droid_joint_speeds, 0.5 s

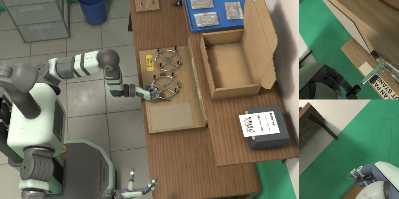R joints 130 95 24 133 -21 10 -12, 475 -231 247, 45 89 10, 89 -44 -11, 81, tips 13 -10 103, 18 89 104, 3 90 105, -11 90 102. L joints 115 -1 3 120 23 91 -62, 554 241 103, 82 56 -13, -57 82 -5, 0, tips 14 -31 90, 15 -50 92, 6 -36 58, -8 -35 51. Torso joints 693. Base. Camera 525 -617 1634, -1 46 -89, 100 -4 -3

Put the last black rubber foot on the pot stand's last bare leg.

[0.00, 0.00, 0.00, 0.00, 0.00, 0.00, 0.00, 0.00, 0.000, 0.000, 0.000, 0.000, 0.000, 0.000, 0.000, 0.000, 0.000, 0.000, 0.000, 0.000, -0.10, 0.03, 0.02, -0.07, 0.00, 0.06, -0.06, 1.00, 0.000, 0.000, 0.000, 0.000, 0.000, 0.000, 0.000, 0.000, 0.000, 0.000, 0.000, 0.000, 0.000, 0.000, 0.000, 0.000]
